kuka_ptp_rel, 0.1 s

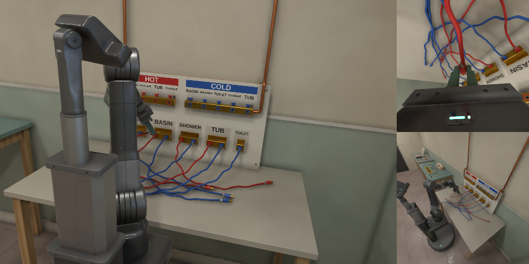R joints -33 14 98 -34 63 99, 498 85 1065, 38 -35 -86, 77 63 8, 16. Torso joints 397. Base. Camera -701 -380 1531, 92 19 -34, 23 -97 6

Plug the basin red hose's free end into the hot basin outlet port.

PTP_REL {A1 -1.11, A2 1.21, A3 -3.67, A4 1.08, A5 0.08, A6 -4.16}
GRIP(0.0)
